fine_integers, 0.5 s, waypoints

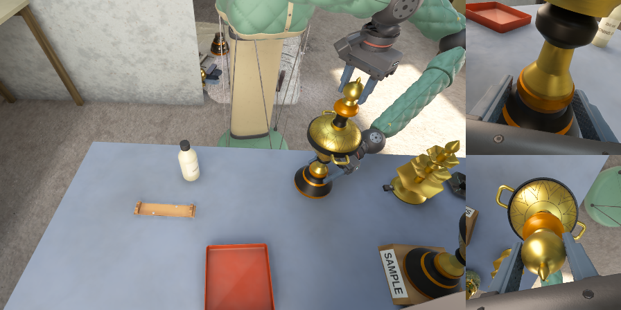R 673 72 403, 0 0 -100, -88 -47 0, 47. L 672 78 72, 29 -91 -28, -95 -30 1, 74. Base. Camera 1137 -276 792, -62 7 -78, 12 99 0
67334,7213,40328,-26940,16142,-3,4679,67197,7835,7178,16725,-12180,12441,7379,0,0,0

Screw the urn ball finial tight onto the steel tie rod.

67299,7260,40287,-23126,21137,37,3703,67115,7973,6363,16894,-12334,12313,7223,-6,4,0
